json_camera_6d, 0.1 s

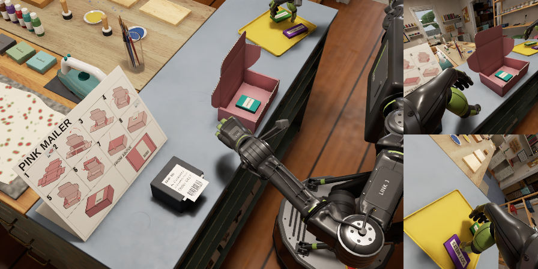R 324 -470 1633, 11 52 85, -85 -39 35, 64, tips 15 7 124, 21 86 125, 4 86 126, -13 87 121, -28 89 109. L 112 -1 1214, 17 17 97, 66 72 -24, 52, tips 15 -14 124, 21 -80 126, 4 -81 126, -12 -81 122, -28 -83 109. Base. Camera 1955, -1 -61 -79
{"right": {"position": [0.324, -0.470, 1.633], "rotation": [-0.511, 0.759, -0.404, -0.852, -0.388, 0.350], "gripper": 0.064, "thumb": [0.015, 0.007, 0.124], "index": [0.021, 0.086, 0.125], "middle": [0.004, 0.086, 0.126], "ring": [-0.013, 0.087, 0.121], "little": [-0.028, 0.089, 0.109]}, "left": {"position": [0.112, -0.001, 1.214], "rotation": [0.737, -0.676, -0.008, 0.655, 0.717, -0.238], "gripper": 0.052, "thumb": [0.015, -0.014, 0.124], "index": [0.021, -0.080, 0.126], "middle": [0.004, -0.081, 0.126], "ring": [-0.012, -0.081, 0.122], "little": [-0.028, -0.083, 0.109]}, "base": [0.000, 0.000, 0.000]}

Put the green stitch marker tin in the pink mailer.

{"right": {"position": [0.324, -0.494, 1.662], "rotation": [-0.641, 0.690, -0.336, -0.758, -0.500, 0.419], "gripper": 0.064, "thumb": [0.015, 0.007, 0.124], "index": [0.021, 0.086, 0.125], "middle": [0.004, 0.086, 0.126], "ring": [-0.012, 0.086, 0.121], "little": [-0.028, 0.089, 0.109]}, "left": {"position": [0.112, -0.001, 1.214], "rotation": [0.737, -0.676, -0.008, 0.655, 0.717, -0.238], "gripper": 0.052, "thumb": [0.015, -0.014, 0.125], "index": [0.021, -0.080, 0.126], "middle": [0.004, -0.080, 0.126], "ring": [-0.012, -0.081, 0.122], "little": [-0.028, -0.083, 0.109]}, "base": [0.000, 0.000, 0.000]}
